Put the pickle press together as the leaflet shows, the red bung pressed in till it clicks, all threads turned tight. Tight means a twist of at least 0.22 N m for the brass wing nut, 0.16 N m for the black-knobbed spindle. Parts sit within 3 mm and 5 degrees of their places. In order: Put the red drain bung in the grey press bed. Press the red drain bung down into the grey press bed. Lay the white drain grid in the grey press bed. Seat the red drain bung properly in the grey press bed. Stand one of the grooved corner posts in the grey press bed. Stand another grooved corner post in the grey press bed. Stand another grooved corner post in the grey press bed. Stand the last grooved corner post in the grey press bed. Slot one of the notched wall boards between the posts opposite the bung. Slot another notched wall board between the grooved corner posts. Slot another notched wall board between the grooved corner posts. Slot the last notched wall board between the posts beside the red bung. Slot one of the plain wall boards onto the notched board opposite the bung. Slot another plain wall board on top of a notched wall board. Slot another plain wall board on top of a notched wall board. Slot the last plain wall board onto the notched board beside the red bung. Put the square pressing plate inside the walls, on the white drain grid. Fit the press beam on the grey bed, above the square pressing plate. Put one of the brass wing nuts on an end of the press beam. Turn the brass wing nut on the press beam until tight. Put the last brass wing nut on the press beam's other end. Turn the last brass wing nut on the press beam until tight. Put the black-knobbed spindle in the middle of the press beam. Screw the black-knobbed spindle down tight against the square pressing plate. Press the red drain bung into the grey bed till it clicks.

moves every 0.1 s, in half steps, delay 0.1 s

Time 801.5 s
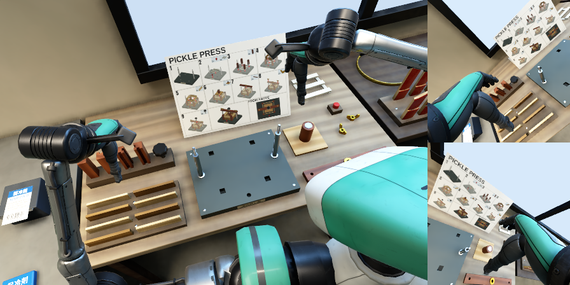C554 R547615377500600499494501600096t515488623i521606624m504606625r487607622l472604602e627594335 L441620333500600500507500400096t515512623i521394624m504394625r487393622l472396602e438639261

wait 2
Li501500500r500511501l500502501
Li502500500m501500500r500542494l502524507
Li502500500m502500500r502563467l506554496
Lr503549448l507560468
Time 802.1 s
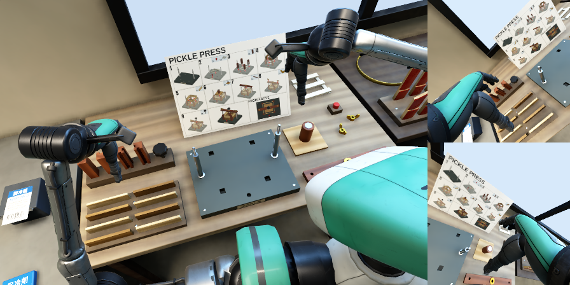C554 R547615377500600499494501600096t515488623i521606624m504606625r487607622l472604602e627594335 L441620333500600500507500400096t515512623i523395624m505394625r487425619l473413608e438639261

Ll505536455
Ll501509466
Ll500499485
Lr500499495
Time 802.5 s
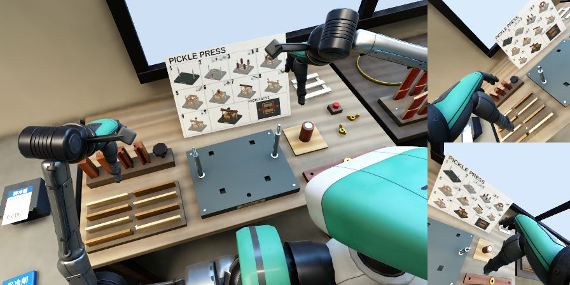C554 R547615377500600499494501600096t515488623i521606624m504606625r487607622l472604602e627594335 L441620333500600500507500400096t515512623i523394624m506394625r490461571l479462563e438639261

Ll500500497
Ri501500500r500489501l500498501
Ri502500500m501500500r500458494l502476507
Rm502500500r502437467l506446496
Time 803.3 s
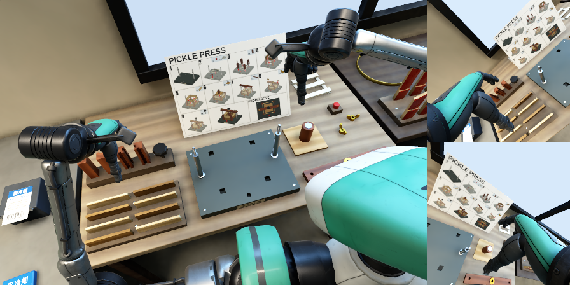C554 R547615377500600499494501600096t515488623i523605624m506606625r490539572l479537569e627594335 L441620333500600500507500400096t515512623i523394624m506394625r490460566l478461559e438639261

Rr500501495
R501494497 L501494497
R501482497r500500498e499490498 L501482497e499492506
R500468496r500500499e498478497 L500468496e499478506
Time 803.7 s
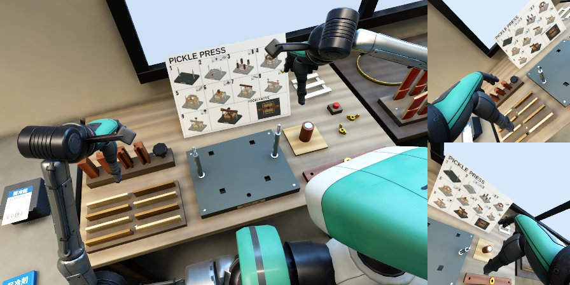C554 R547614377500600499494501600096t515488623i524605624m506606625r490540567l479539560e627594335 L441620333500600500507500400096t515512623i523394624m506394625r490460566l478461559e438639261

R500454493503500501500e498464492 L501454494503500501500e498462501
R501448494e496460490 L501448494e498456501
R501446497e495456489 L501446497e498450501
R500450500e494454487 L500450500e500448496
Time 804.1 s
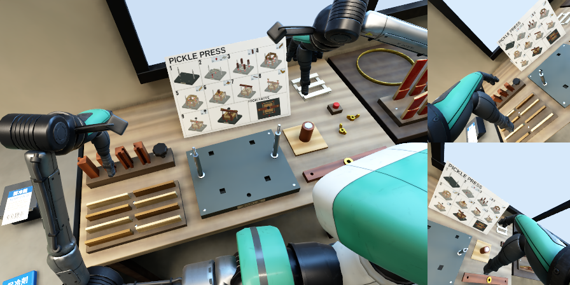C554 R547604376500600501494499600096t515488623i524605624m506606625r490540566l479539560e626588333 L441610332501600501507501400096t515512623i523394624m506394625r490460566l478461559e438632262

R498458501e495456489 L500456500e500452493
R501458502e498458489 L500458500e501452490
R500458500e498456489 L500456500e501450490
R500454500e497456488 L500456500e501448490
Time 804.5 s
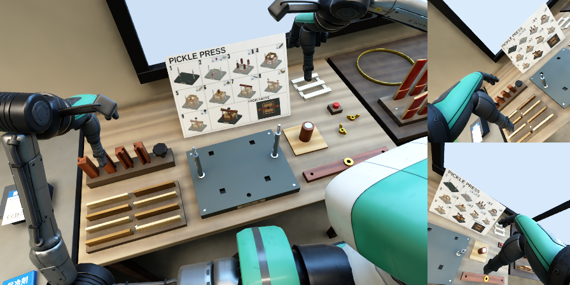C554 R547594376500600500494500600096t515488623i524605624m506606625r490540566l479539560e625579331 L441600332501600501507501400096t515512623i523394624m506394625r490460566l478461559e438622261

R500458500e495458489 L500456500e500452493
R501464502e498462492 L500462500e500456493
R499462503e498462492 L501460502e500456493
R499458503e496458490 L501458502e500452493
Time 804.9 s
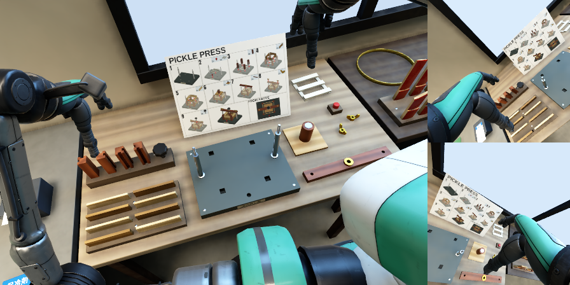C554 R547586376500600500494500600096t515488623i524605624m506606625r490540566l479539560e624570329 L441592332501600501507501400096t515512623i523394624m506394625r490460566l478461559e438612259

R500458500e496458490 L500460500e500452493
R500460500e498460492 L500458500498500501500e500452493
R499462503e496460493 L499460503e501452494
R500468504498500501500e499464494 L499466503e500458493
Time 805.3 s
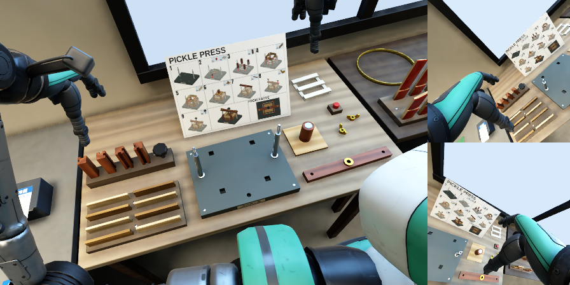C554 R547577377500600500494500600096t515488623i524605624m506606625r490540566l479539560e624561327 L441583332500600500507500400096t515512623i523394624m506394625r490460566l478461559e438602258

R500480504e502472499 L499478503500498500500e500472493
hold
R501500502 L500498500
hold
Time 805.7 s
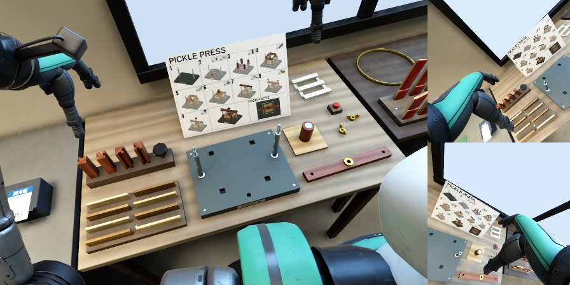C554 R547574377500600500494500600096t515488623i524605624m506606625r490540566l479539560e624555326 L441579333500600500507500400096t515512623i523394624m506394625r490460566l478461559e438595257

hold
hold
B501500501
R501496497 B506501511
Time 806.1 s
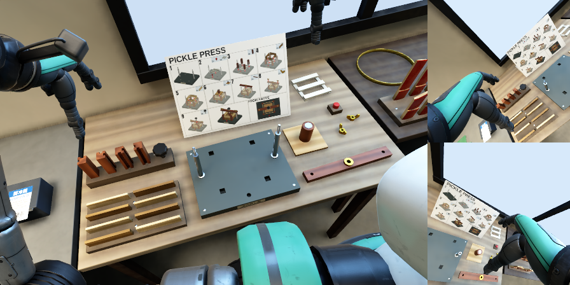C554 R547574378500600499494501600096t515488623i524605624m506606625r490540566l479539560e624556326 L441580333500600500507500400096t515512623i523394624m506394625r490460566l478461559e438596257

B514502529
R498500504499500498500 B523504546
B528505554
B528505552
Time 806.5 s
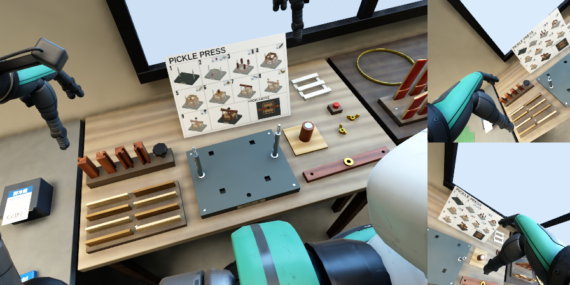C554 R535574381500600500485500599096t515488623i524605624m506606625r490540566l479539560e617556335 L433579327500600500517500401096t515512623i523394624m506394625r490460566l478461559e437596252

B521504541
B511502522
hold
hold
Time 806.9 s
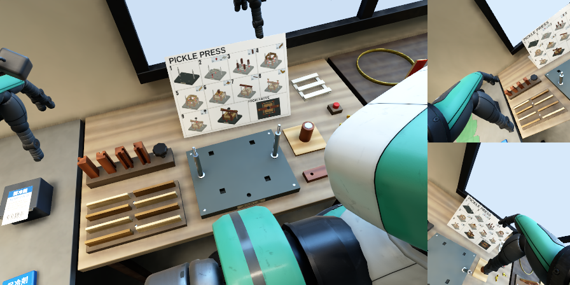C554 R519575386501600499475501597096t515488623i524605624m506606625r490540566l479539560e604556349 L423580323501600500526499403096t515512623i523394624m506394625r490460566l478461559e436596246

hold
hold
hold
hold
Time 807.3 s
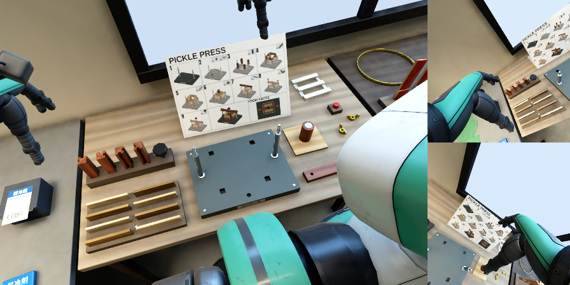C554 R520574384500600499476501597096t515488623i524605624m506606625r490540566l479539560e605556349 L425579321500600500526500403096t515512623i523394624m506394625r490460566l478461559e436596246

hold
hold
hold
hold
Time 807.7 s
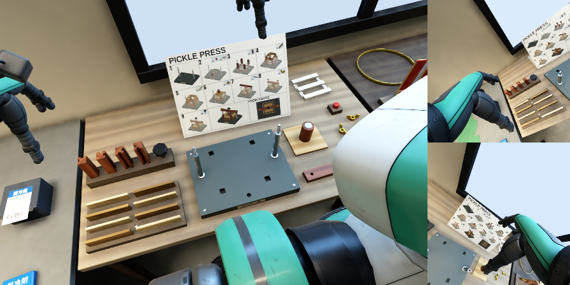C554 R520574385500600499476501597096t515488623i524605624m506606625r490540566l479539560e605556349 L424580321500600500526500403096t515512623i523394624m506394625r490460566l478461559e436596246

hold
R494502499497498502500
R489506493493496507500
R479510485488494515500
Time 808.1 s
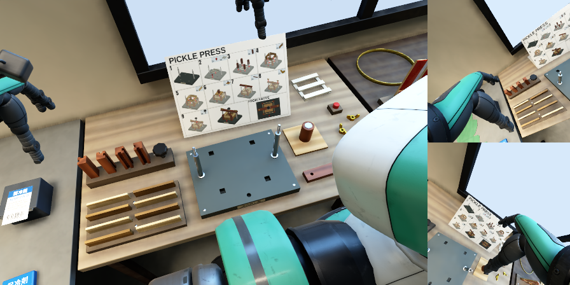C554 R519575385499600498475502597096t515488623i524605624m506606625r490540566l479539560e605556349 L424580321500600500526500403096t515512623i523394624m506394625r490460566l478461559e436596246

R470514478482492520500e508512509
R461516470476490526500e512514509
R453514461469488533500e512518512
R445510452461488540500e510528517
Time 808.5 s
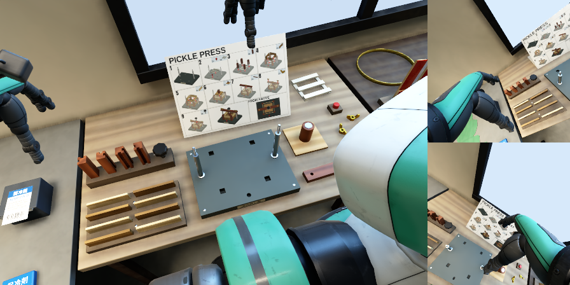C554 R512577379484597484468511594096t515488623i524605624m506606625r490540566l479539560e606558351 L424580321500600500526500403096t515512623i523394624m506394625r490460566l478461559e436596246

R443498446452490548500e514530519
R442482440444492553500e517536520
R447466436437494558500e520540521
R452446441428496563500e521546522
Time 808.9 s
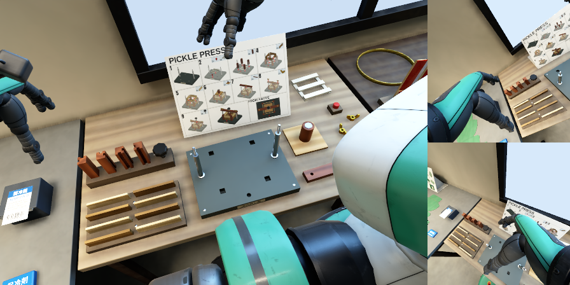C554 R499576366456575451455529584096t515488623i524605624m506606625r490540566l479539560e608564354 L424580321500600500526500403096t515512623i523394624m506394625r490460566l478461559e436596246

R463424452419500566500e524552523
R478402471409506566500e524552520
R494388499399510565500e528560518
R512382530392514564500e529560517
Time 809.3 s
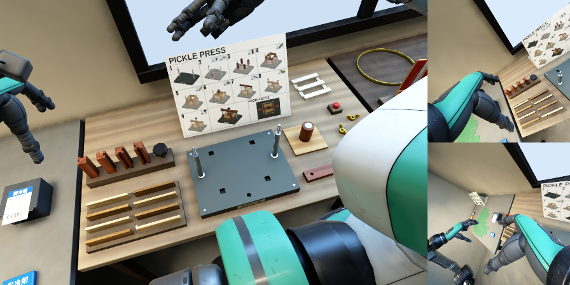C554 R491557357434511426438548562096t515488623i524605624m506606625r490540566l479539560e613574359 L424580321500600500526500403096t515512623i523394624m506394625r490460566l478461559e436596246

R533386569384516564500e530566514
R553400606378520561500e532566511
R570430645372522555500e535568507
R584470671367524551500e533570503
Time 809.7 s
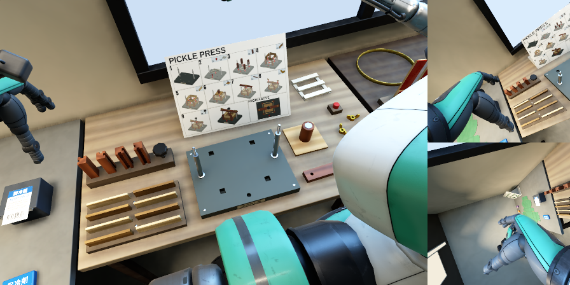C554 R498532374439431461421555527096t515488623i524605624m506606625r490540566l479539560e619586361 L424580321500600500526500403096t515512623i523394624m506394625r490460566l478461559e436596246

R594518687362524547500
R600568690360526544500e535568495
R602620681359526538500e537566491
R604668661359528530500e539560488
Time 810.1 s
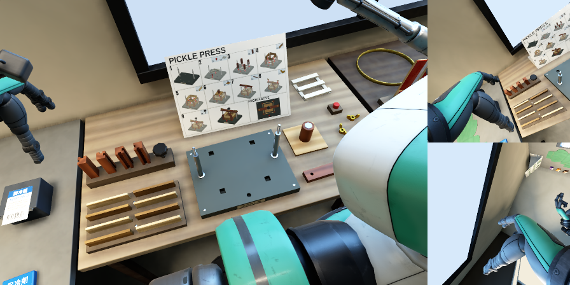C554 R518538415466420549407537496096t515488623i524605624m506606625r490540566l479539560e626599361 L424580321500600500526500403096t515512623i523394624m506394625r490460566l478461559e436596246

R607700631361530527500e542554484
R609720597367532521500e542548481
R610724561373532515500e541542479
R616714532383530509500e541530479
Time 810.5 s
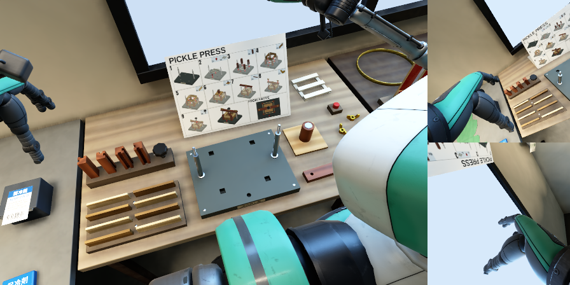C554 R541582441492493599401513493096t515488623i524605624m506606625r490540566l479539560e635610358 L424580321501600500526500403096t515512623i523394624m506394625r490460566l478461559e436596246

R617692508393528505500
R620664492402526504500
R617636480410524506500
R613608473420522507500
